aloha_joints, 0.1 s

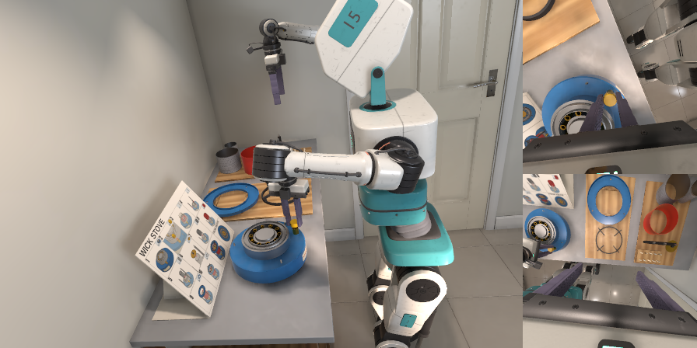R joints -20 136 45 82 -48 108 -155, 406 -339 462, 0 0 -100, 0 -100 0, 128. L joints 107 15 -114 111 100 -66 166, 363 27 108, 0 0 -100, -97 23 0, 29. Torso joints 398. Base. Camera 182 1012 829, 23 -86 -45, -97 -17 -18
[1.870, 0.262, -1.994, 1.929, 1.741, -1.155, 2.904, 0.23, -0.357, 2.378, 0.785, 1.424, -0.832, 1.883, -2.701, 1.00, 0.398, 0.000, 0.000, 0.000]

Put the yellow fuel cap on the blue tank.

[1.851, 0.256, -2.008, 1.925, 1.718, -1.141, 2.911, 0.14, -0.357, 2.378, 0.785, 1.424, -0.832, 1.883, -2.701, 1.00, 0.398, 0.000, 0.000, 0.000]
